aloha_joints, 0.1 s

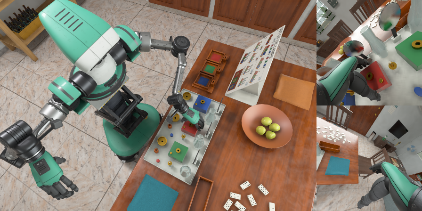R joints 99 82 -33 111 -99 115 -142, 397 -417 435, 0 0 -100, 94 -34 0, 96, tips 15 -12 123, 21 106 124, 4 106 125, -13 107 122, -28 104 102. L joints 83 43 -85 107 39 -78 78, 562 118 55, -1 0 -100, -99 -16 1, 96, tips 15 8 124, 21 -102 125, 4 -103 125, -12 -103 122, -28 -102 104. Torso joints 186. Base. Camera 755 -260 1092, -36 31 -88, 78 62 -10
[1.452, 0.743, -1.484, 1.868, 0.685, -1.362, 1.368, 1.00, 0.015, 0.008, 0.124, 0.021, -0.102, 0.125, 0.004, -0.103, 0.125, -0.012, -0.103, 0.122, -0.028, -0.102, 0.104, 1.730, 1.427, -0.577, 1.935, -1.736, 2.011, -2.473, 1.00, 0.015, -0.012, 0.123, 0.021, 0.106, 0.124, 0.004, 0.106, 0.125, -0.013, 0.107, 0.122, -0.028, 0.104, 0.102, 0.186, 0.000, 0.000, 0.000]

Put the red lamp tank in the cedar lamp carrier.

[1.437, 0.740, -1.490, 1.860, 0.668, -1.349, 1.374, 1.00, 0.015, 0.009, 0.124, 0.021, -0.103, 0.125, 0.004, -0.103, 0.125, -0.012, -0.103, 0.122, -0.028, -0.103, 0.104, 1.730, 1.427, -0.577, 1.934, -1.736, 2.010, -2.473, 1.00, 0.015, -0.012, 0.123, 0.021, 0.106, 0.124, 0.004, 0.106, 0.125, -0.013, 0.107, 0.122, -0.028, 0.104, 0.102, 0.186, 0.000, 0.000, 0.000]
